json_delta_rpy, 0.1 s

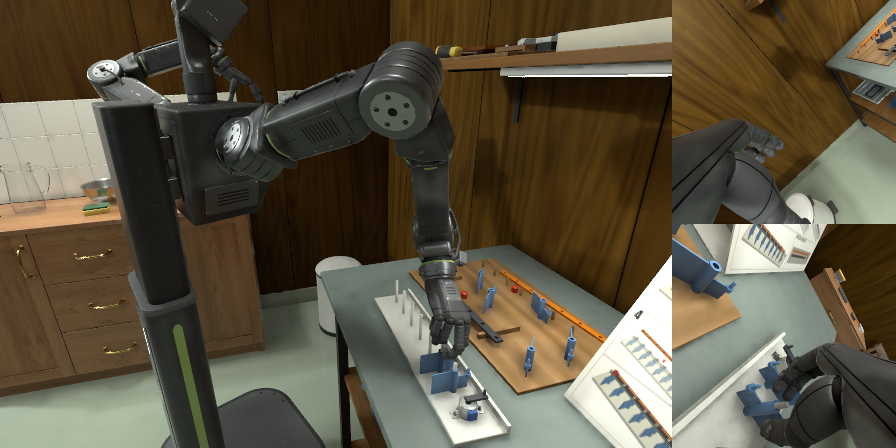R 244 -520 861, -24 7 -97, -26 -97 0, 26, tips 13 20 105, 20 58 105, 6 59 105, -8 34 55, -17 33 50. L 292 359 1231, 0 0 -100, -90 43 0, 81, tips 13 10 103, 18 -89 104, 3 -90 105, -11 -90 102, -24 -88 86. Camera -208 -868 1310, 52 77 -36, 82 -58 -4

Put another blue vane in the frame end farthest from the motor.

{"right": {"position": {"x": 11.2, "y": -6.7, "z": 11.2}, "rotation": {"roll": -0.2, "pitch": -0.8, "yaw": 1.5}, "grip": 0.33}}
